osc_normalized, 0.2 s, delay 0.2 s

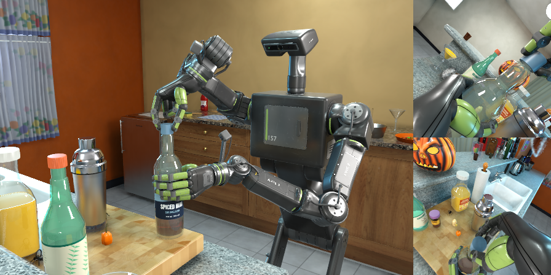R 612 -72 347, 32 13 -94, 35 -94 -1, 21, tips 20 28 125, 24 65 125, 3 63 124, -10 42 57, -22 42 51. L 627 -89 215, 57 -82 -5, -82 -57 -5, 50, tips 21 -15 123, 23 -81 124, 5 -78 126, -12 -81 122, -26 -90 108. Camera 1282 558 513, -78 -59 -21, -60 80 0

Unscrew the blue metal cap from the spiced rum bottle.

[0.004, 0.002, -0.001, 0.000, 0.001, 0.010, 0.87, 0.000, 0.000, 0.000, 0.000, 0.000, 0.000, 0.000, 0.000, 0.000, 0.000, 0.000, 0.000, 0.000, 0.000, 0.000, 0.001, -0.003, -0.001, 0.000, 0.000, 0.000, 0.27, 0.000, 0.000, 0.000, 0.000, 0.000, 0.000, 0.000, 0.000, 0.000, 0.000, 0.000, 0.000, 0.000, 0.000, 0.000]
